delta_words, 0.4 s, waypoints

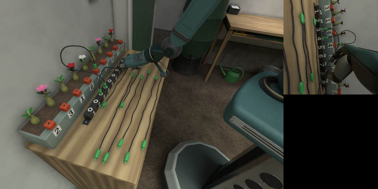R -35 407 554, -24 80 56, -97 -13 -22, 6, tips 17 31 107, 18 62 108, 6 43 74. Base. Camera 1335, 4 72 69, 100 -6 0

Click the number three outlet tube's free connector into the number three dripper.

R right 31 down 12 away 104 tipnear 16 cw 22 tipright 3 open 1t500500500i500500500m500500500 B500500500
